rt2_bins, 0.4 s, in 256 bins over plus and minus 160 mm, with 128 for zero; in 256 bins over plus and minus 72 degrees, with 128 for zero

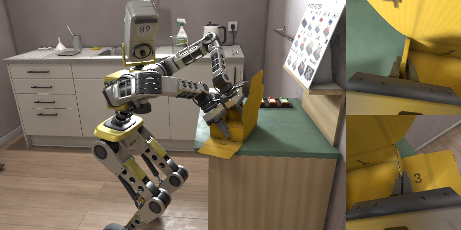R 499 -113 831, 59 -5 -80, -8 -100 0, 2. L 535 96 832, 60 7 -80, -9 -98 -15, 16. Base. Camera 757 -1172 1348, -40 84 -37, 91 41 -4

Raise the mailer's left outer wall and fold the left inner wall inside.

0 128 128 128 128 128 128 255 127 128 114 128 128 128 219 128 128 128
